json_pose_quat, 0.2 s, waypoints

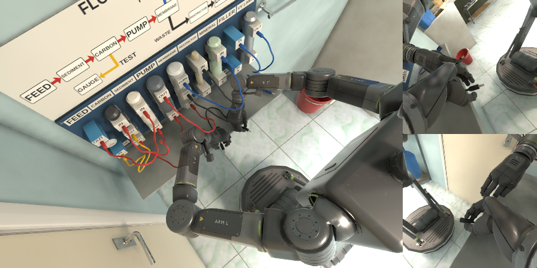R 403 0 6, -43 -11 -90, -24 97 0, 7, tips 15 37 125, 24 60 125, 6 58 125, -10 42 56, -22 42 51. L 404 141 13, -8 0 -100, 20 98 -1, 23, tips 15 -28 124, 24 -66 125, 6 -66 125, -10 -40 66, -21 -39 59. Base. Camera 151 337 972, 35 -16 -92, -64 -76 -11
{"right": {"position": [0.403, 0.000, 0.006], "rotation": [0.224, 0.118, -0.967, 0.028], "gripper": 0.007, "thumb": [0.015, 0.037, 0.125], "index": [0.024, 0.060, 0.125], "middle": [0.006, 0.058, 0.125], "ring": [-0.010, 0.042, 0.056], "little": [-0.022, 0.042, 0.051]}, "left": {"position": [0.404, 0.141, 0.013], "rotation": [0.039, -0.101, -0.994, 0.002], "gripper": 0.023, "thumb": [0.015, -0.028, 0.124], "index": [0.024, -0.066, 0.125], "middle": [0.006, -0.066, 0.125], "ring": [-0.010, -0.040, 0.066], "little": [-0.021, -0.039, 0.059]}, "base": [0.000, 0.000, 0.000]}

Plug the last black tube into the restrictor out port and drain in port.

{"right": {"gripper": 0.000, "thumb": [0.015, 0.048, 0.121], "index": [0.023, 0.055, 0.124], "middle": [0.006, 0.053, 0.123], "ring": [-0.011, 0.042, 0.057]}, "left": {"position": [0.407, 0.140, 0.009], "rotation": [0.165, -0.061, -0.984, 0.000], "gripper": 0.024, "index": [0.024, -0.066, 0.126], "middle": [0.007, -0.067, 0.125], "ring": [-0.010, -0.041, 0.066]}}
